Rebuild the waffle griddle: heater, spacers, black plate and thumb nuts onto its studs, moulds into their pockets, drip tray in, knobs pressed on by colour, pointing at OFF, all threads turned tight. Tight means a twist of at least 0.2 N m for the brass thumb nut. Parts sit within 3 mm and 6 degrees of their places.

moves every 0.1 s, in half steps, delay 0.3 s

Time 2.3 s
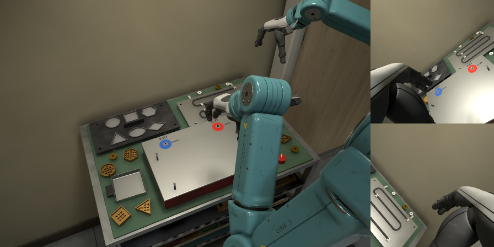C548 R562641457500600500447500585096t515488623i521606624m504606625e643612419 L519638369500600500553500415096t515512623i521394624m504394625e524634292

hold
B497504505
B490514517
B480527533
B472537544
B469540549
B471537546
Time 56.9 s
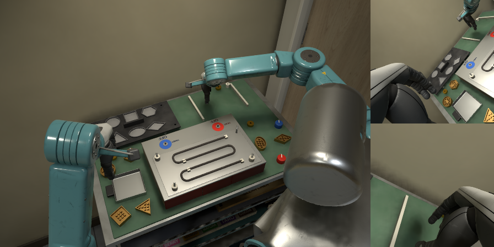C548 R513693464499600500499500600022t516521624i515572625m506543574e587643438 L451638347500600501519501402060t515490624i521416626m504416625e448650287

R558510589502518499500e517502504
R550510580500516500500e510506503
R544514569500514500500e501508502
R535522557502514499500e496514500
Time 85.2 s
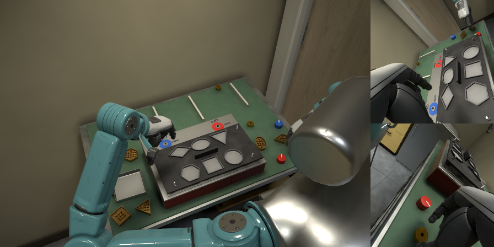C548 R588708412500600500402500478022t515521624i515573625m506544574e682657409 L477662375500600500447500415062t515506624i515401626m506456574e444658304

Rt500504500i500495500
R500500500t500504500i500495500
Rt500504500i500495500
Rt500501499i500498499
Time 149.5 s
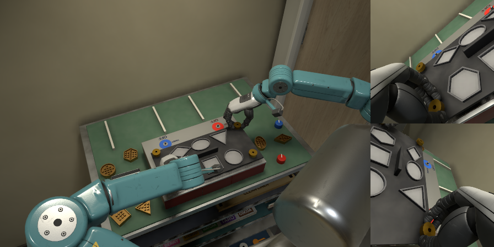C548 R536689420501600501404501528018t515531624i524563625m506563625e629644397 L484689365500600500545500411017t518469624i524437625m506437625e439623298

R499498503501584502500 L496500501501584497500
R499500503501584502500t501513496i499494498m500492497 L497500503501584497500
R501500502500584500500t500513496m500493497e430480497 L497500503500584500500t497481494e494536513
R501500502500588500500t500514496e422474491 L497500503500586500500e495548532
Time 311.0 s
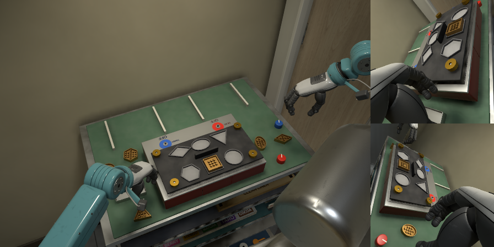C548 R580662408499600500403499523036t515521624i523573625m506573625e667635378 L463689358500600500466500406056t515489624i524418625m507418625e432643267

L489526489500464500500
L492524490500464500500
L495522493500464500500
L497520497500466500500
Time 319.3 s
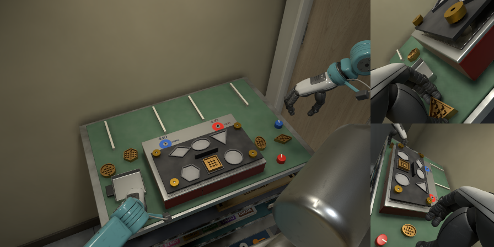C548 R580662408499600500403499523036t515521624i523573625m506573625e667635378 L458711352500600500526500403034t515480625i525434626m506429625e432650264

L501492504
hold
Lt500498500
Lm500501500
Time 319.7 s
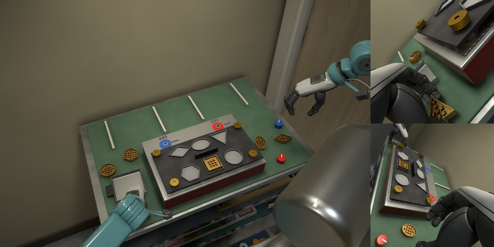C548 R580662408499600500403499523036t515521624i523573625m506573625e667635378 L458709353500600500526500403034t515480625i525434626m506429625e432649264

Lt501493499i499504499m500502499
Lt501489498i498507498m500504499
Lt501486497i498508498m500506498
Lt501488497
Lt501489498
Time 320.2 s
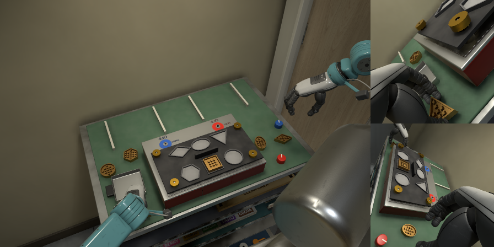C548 R580662408499600500403499523036t515521624i523573625m506573625e667635378 L458709353500600500526500403033t515479625i525434626m506429625e432649264

L501498502
L501496504
L501494508t501490498
L501494508i499506498m501504499
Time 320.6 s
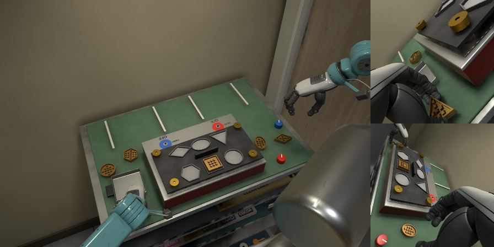C548 R580662408499600500403499523036t515521624i523573625m506573625e667635378 L458709353500600500526500403031t515478624i524435626m506429625e432649264

hold
Lt501491498
Lt501490498i499506499
hold
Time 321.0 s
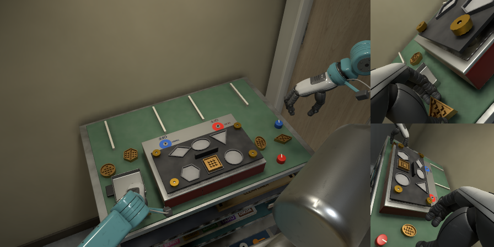C548 R580662408499600500403499523036t515521624i523573625m506573625e667635378 L459708354500600500526500403031t515478624i524435626m506430625e431648266

L502490499t501488498i499507499m500505499
L502472499
L500446500500506500500t501489498
L500422500500514500500t501491498i498506498
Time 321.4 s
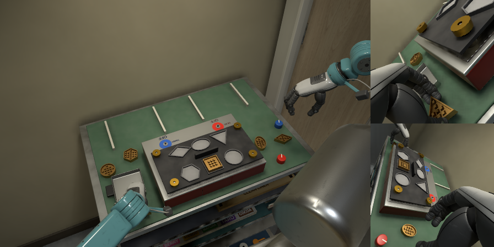C548 R580662408499600500403499523036t515521624i523573625m506573625e667635378 L459708354500600500526500403031t515478624i525435626m506430625e431648266

L509410507499522503500t501493499i498505498m500503499
L526412522499526503500t501494499i499504498
L545430540498528501500t501493499i499504499e500450551
L562458556498528501500t501490499i499505499m500504499
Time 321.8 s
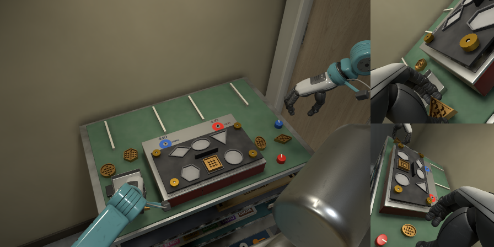C548 R580662408499600500403499523036t515521624i523573625m506573625e667635378 L459697354500600500521500402031t514478624i525435626m506429625e432647264

L573478566499526503500t502485497i498507498m500506498
L580490570500524500500t502484497i498508498m500507498
L580492570500524500500t501491499i499506499m500504499e522462597
L580492568500524500500i499505499e529464594
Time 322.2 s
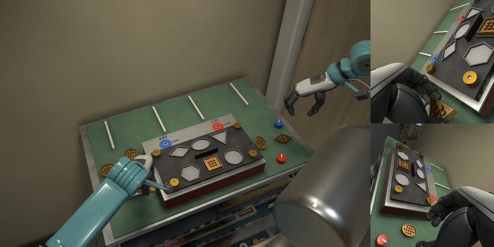C548 R580662408500600500403499523036t515521624i523573625m506573625e667635378 L467683362498600499502499400031t514479624i525435626m506430625e432638274

L580492568500524500500e538468595
L580492570500524500500t501492498m501503499
L578492571501524502500t501494499i499504499m501502499
L578492571501524502500t501495499i499503499
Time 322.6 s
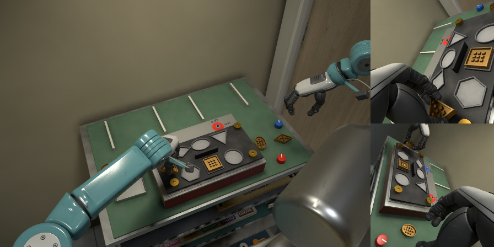C548 R580662408500600500403499523036t515521624i523573625m506573625e667635378 L484680377497600499484498401031t514478625i525435626m506430625e436629295

L580492568500524500500t501496499e555496582
L577492567500522500500m500502500e558496574
L570492561500520500500t501493499i499504499m500503499e558502568
L560496552500518500500t501489498i499506498m500505499e551506555
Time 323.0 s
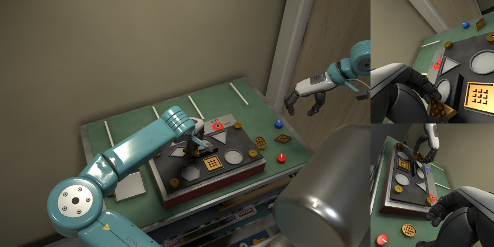C548 R580662408500600500403499523036t515521624i523573625m506573625e667635378 L501679392496600498467497406031t514478625i525435626m506429625e446626315

L549504545502516499500t501487498i499507498m500506498
L543516539503516501500t501490499i499506499m500505499
L532526528501516502500t501490498i499505499m500504499
L516532515500512500500
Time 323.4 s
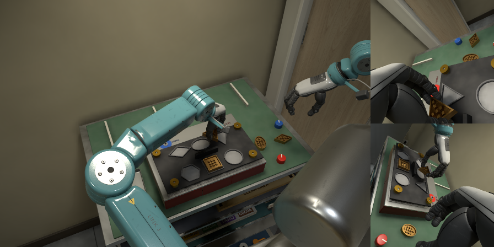C548 R580662408500600500403499523036t515521624i523573625m506573625e667635378 L516677405496600498453496412031t515478624i524435626m506429625e458626330

L504526505500506500500t501493499i499504499m500503499
L500514500t501495499i499503499m500502499
hold
L500500500502500499500t501496499
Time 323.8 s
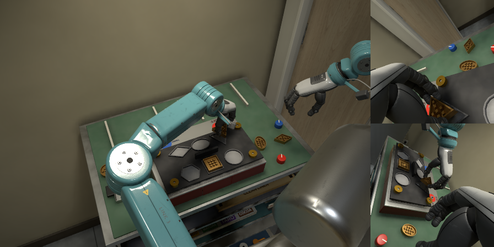C548 R580662408499600500403499523036t515521624i523573625m506573625e667635378 L522682411495600499443496418031t514478624i525435626m506430625e464631337

Lt501494499
Lt501491499i499505499m501504499
L497502499499500498500t501488498i498506498m500505499
L496504500500500494500
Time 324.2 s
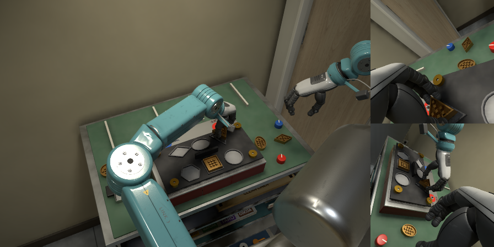C548 R580662408499600500403499523036t515521624i523573625m506573625e667635378 L523684411495600499443496418032t514479624i525435626m506429625e464632337

L496506500501498491500t501490498m500505499
L496510500
L497514499501500497500t501491499i499505499m501504499
L500516500
